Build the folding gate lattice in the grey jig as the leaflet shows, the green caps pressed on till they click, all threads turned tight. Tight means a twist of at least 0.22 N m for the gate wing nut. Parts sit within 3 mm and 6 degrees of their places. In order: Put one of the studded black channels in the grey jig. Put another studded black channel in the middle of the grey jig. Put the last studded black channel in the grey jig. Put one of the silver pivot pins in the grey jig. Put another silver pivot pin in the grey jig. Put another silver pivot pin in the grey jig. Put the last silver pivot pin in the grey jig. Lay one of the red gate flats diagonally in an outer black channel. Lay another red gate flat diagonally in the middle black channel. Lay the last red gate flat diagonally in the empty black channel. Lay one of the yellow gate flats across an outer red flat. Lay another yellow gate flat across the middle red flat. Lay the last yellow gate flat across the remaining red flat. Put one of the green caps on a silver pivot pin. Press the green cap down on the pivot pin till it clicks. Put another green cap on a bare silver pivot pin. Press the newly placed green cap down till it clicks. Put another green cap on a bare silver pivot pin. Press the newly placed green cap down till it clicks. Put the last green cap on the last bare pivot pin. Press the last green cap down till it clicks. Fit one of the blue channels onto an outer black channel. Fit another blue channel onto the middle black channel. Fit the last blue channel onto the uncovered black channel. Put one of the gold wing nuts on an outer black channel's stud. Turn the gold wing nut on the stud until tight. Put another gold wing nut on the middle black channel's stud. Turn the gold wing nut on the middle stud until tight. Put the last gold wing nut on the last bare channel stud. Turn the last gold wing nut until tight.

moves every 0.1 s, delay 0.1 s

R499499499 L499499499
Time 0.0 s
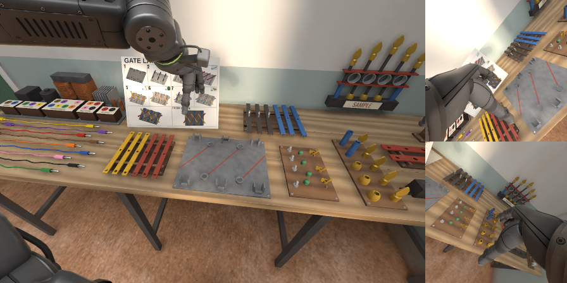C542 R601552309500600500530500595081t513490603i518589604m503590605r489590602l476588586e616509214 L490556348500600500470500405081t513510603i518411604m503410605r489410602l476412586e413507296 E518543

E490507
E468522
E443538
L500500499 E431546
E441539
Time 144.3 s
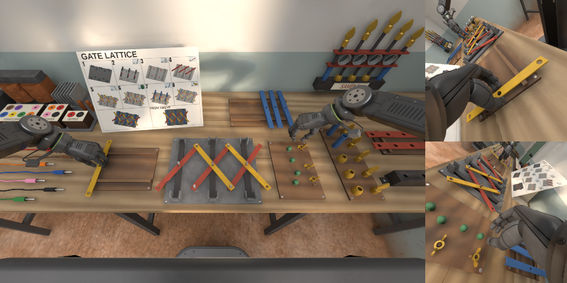C554 R578629345500600500402500518016t513525604i520554606m505554605r492534555l482533550e620556277 L402642326501600499400501500022t513478604i519443605m505443605r492466555l482467550e379560266 E500555

hold
hold
L501499501t500498500i500502500m500503500
L501499502500501500500t500496500i500504500m500505500
L501499502i500504500m500505500
Lt500497500i500505500m500505500
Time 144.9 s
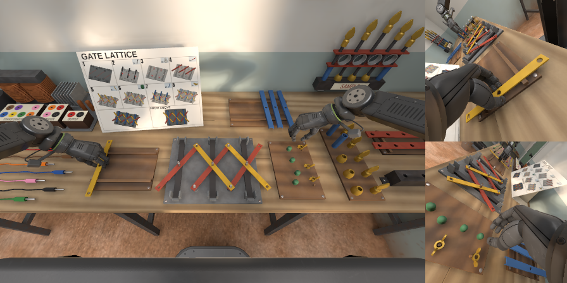C554 R578629345500600500402500518016t513525604i520554606m505554605r492534555l482533550e620556278 L402643326501600499400501501017t513476604i519446605m505446605r492466555l482467550e379560267 E500555

Lt500501500i500505500m500500499
Lt500498499i500501499m500502499
Lt501492498i500502499m500503498r500500499l500500499
L501498499t501486496i499503498m500506498r500500497l500500498
L507489499t501486496i499505499l501500498
L516480499500499500500m499506498l501500498
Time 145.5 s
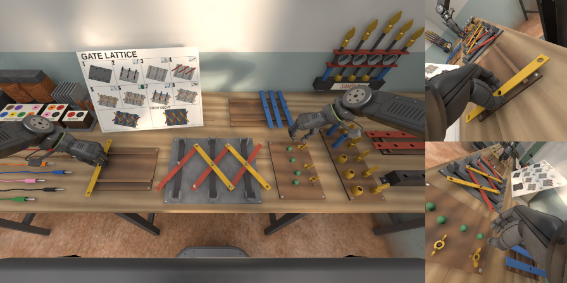C554 R578629345500600500402500518016t513525604i520554606m505554605r492534555l482533550e620556278 L402643326501600499400501501014t513475604i520448605m506448605r492466554l482467549e379560268 E500555

L533477499500493500500i499506498m499507497r500500498l501500498
L551479499500487500500t501489497r500500498l500500498
L563485499500481500500r500500498l500500498e497490495
L570489499501477500500
L572491499501475500500m500506498r500500498l500500498
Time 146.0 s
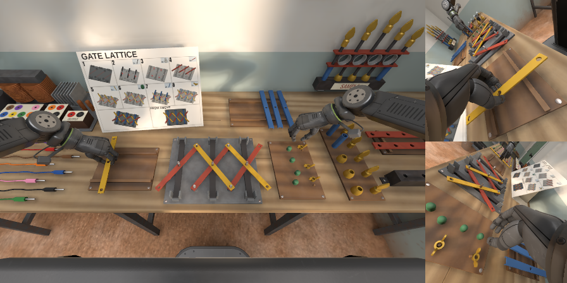C554 R578629345500600500402500518016t513525604i520554606m505554605r492534555l482533550e620556278 L415637326500600499400500491014t513474604i519448605m505448605r492466551l483467546e378557264 E500555

L573492499501474499500
L574492498501474499500
L575492498501474498500t500488496r500499498l500499499e513490531
L575492498501476498500e517496535
L574491497501479497500e522503539
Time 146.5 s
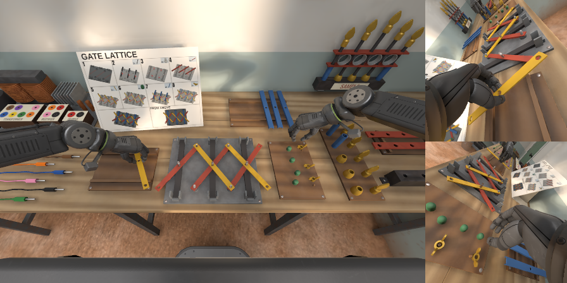C554 R578629345500600500402500518016t513525604i520554606m505554605r492534555l482533550e620556278 L443635326498600499410498457014t513475604i519448605m505449605r492466549l482467544e379554270 E500555

L569493498501486497500
L561496498i500505499r499499499l500499499
L547501499501496498500
L533506499
L519506499
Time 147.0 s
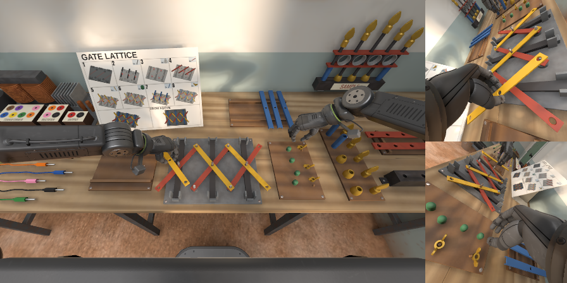C554 R578629345500600500402500518016t513525604i520554606m505554605r492534555l482533550e620556278 L468633326500600500419499442014t513474604i520448605m505448605r492465547l482465543e388558283 E500555

hold
hold
hold
hold
hold
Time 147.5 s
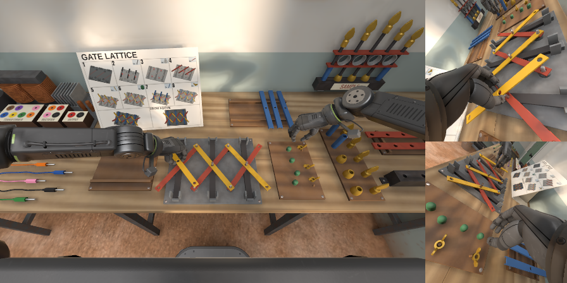C554 R578629345500600500402500518016t513525604i520554606m505554605r492534555l482533550e620556278 L473635326501600500419500441013t513474604i520448605m505448605r491465547l482465543e390560286 E500555

hold
hold
L499500499
Lt501489497m500507497r500499500
hold
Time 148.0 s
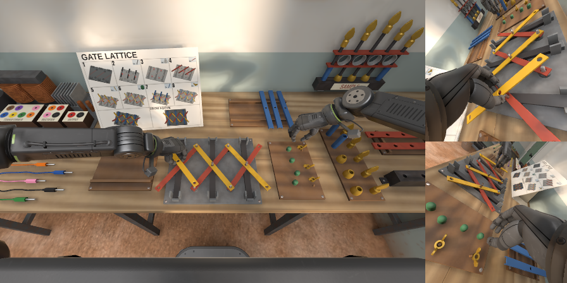C554 R578629345500600500402500518016t513525604i520554606m505554605r492534555l482533550e620556277 L473635326501600500419500441013t513474604i520448605m505448605r491465547l482465543e390560286 E500555

hold
L499500499501501501500
L499501499
L499504499
L499507499
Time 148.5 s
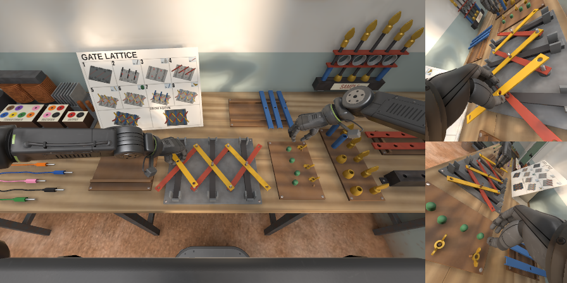C554 R578629345500600500402500518016t513525604i520554606m505554605r492534555l482533550e620556278 L472635326500600500419500441014t513475604i520448605m506448605r491464547l482465543e390561286 E500555

L499509499
L500510499
L500509499
L500508499
L500505499
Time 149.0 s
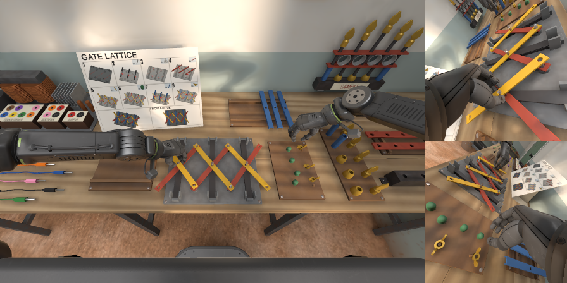C554 R578629345500600500402500518016t513525604i520554606m505554605r492534555l482533550e620556277 L472639326500600501419500442014t513474604i520448605m506448605r491464547l482465543e391563286 E500555

hold
hold
hold
hold
R497509498t500498500i500502500m500502500 L499502499t500494498i500503499m499504498
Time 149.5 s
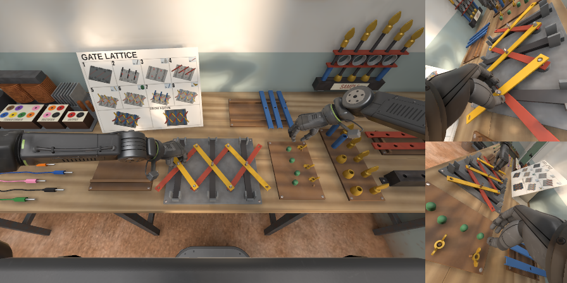C554 R578629345500600500402500518016t513525604i520554606m505554605r492534555l482533550e620556277 L472640326500600501419500442014t513474604i520448605m506448605r491464547l482465543e391564287 E500555

R494519496 L499503499t500501500i500501500m500501500
R492525496t500498500i500502500 Li500499500m500499500
R492524496 Lt500501500i500498500m500498500
R494516497 Lt500501500i500497500m500498500
R496509497 L499498499t500501500i500497500m500496500r500501502l500501502
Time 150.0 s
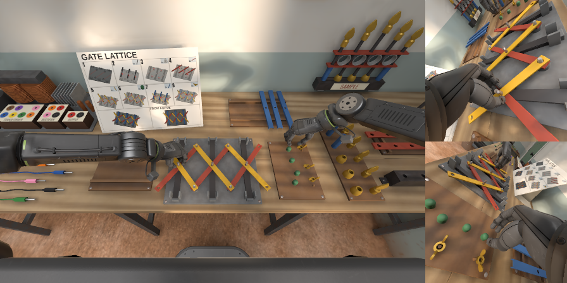C554 R576636344500600500402500518020t512523604i520556606m505556605r492534555l482533550e619559279 L472641326500600501419500442016t513476604i520447605m506448605r491464547l482465543e391564286 E500555

L497489498r500501503l500502504
L492478498500502500500r500503504l500501503
L478470498500507500500r500501505e486467489
L462467497500513500500l501500501e480458480
L449469497500518500500e475466468
